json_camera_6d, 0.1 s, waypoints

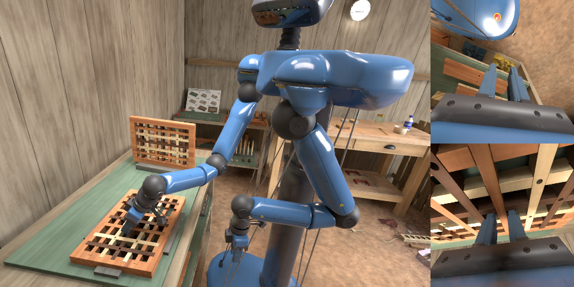R -320 304 778, -54 74 40, -16 38 -91, 24. L 75 409 778, -6 92 39, 11 39 -91, 24. Base. Camera 1472, 6 -92 -38
{"right": {"position": [-0.320, 0.304, 0.778], "rotation": [0.824, 0.559, 0.090, -0.158, 0.380, -0.912], "gripper": 0.024}, "left": {"position": [0.075, 0.409, 0.778], "rotation": [0.992, 0.012, 0.129, 0.114, 0.391, -0.913], "gripper": 0.024}, "base": [0.000, 0.000, 0.000]}

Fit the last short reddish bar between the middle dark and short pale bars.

{"right": {"position": [-0.320, 0.298, 0.774], "rotation": [0.823, 0.561, 0.086, -0.160, 0.375, -0.913], "gripper": 0.024}, "left": {"position": [0.074, 0.408, 0.778], "rotation": [0.990, 0.009, 0.138, 0.124, 0.388, -0.913], "gripper": 0.024}, "base": [0.000, 0.000, 0.000]}
